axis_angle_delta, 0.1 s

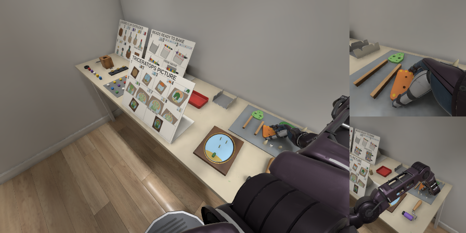R 249 -634 16, 57 28 -77, 45 -89 1, 53, tips 14 -5 105, 13 84 106, 5 37 59, -8 34 52, -18 33 48. Base. Camera 120 -39 552, 60 -30 -74, -45 -89 0

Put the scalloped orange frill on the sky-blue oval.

position: 0.0 0.0 1.0; rotation: -0.87 -0.45 -0.22 0.1; gripper: 3.8; thumb: -0.1 0.5 0.1; index: 0.0 -0.3 0.1; middle: 0.0 0.0 0.0; ring: 0.0 0.0 0.0; little: 0.0 0.1 -0.1
base: 0.0 0.0 0.0
